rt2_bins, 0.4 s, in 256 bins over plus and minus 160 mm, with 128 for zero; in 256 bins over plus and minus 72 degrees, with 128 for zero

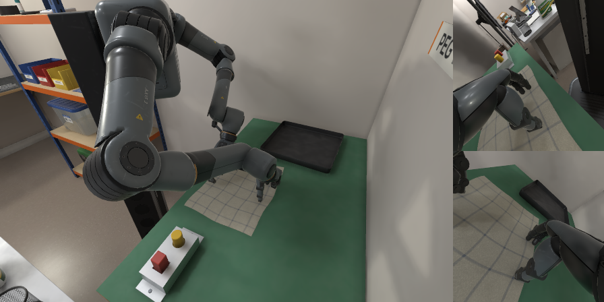R 368 -248 30, -1 0 -100, 68 73 -1, 70, tips 17 4 124, 28 90 125, 6 90 124, -13 40 67. L 216 -120 35, -1 -2 -100, 68 73 -2, 70, tips 17 -4 123, 28 -90 125, 6 -90 125, -13 -40 67. Base. Camera 148 -765 593, 13 81 -58, 98 -19 -4

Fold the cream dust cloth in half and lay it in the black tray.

0 128 128 111 128 128 128 69 128 128 128 128 128 128 128 128 128 128 128 128 130 128 111 128 128 128 68 128 128 128 128 128 128 128 128 128 128 128 128 128 128 128
